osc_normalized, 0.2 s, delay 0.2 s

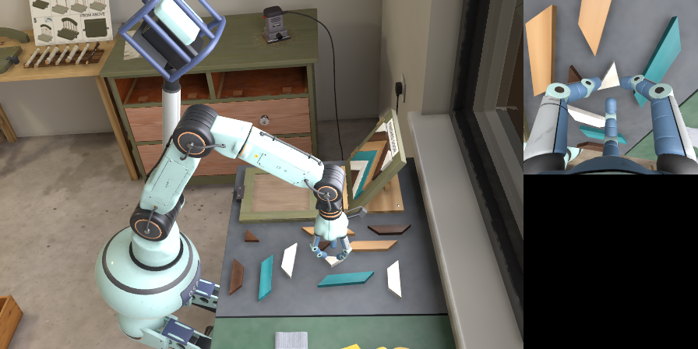R 498 41 48, 0 0 -100, 10 -99 0, 32, tips 0 -24 147, 21 12 147, -20 12 146. Base. Camera 767 -947 1226, -31 69 -65, 94 32 -11

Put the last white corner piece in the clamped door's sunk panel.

[0.000, 0.000, 0.000, 0.005, 0.003, -0.002, 0.55, 0.000, 0.000, 0.000, 0.000, 0.000, 0.000, 0.000, 0.000, 0.000, 0.000, 0.000, 0.000]
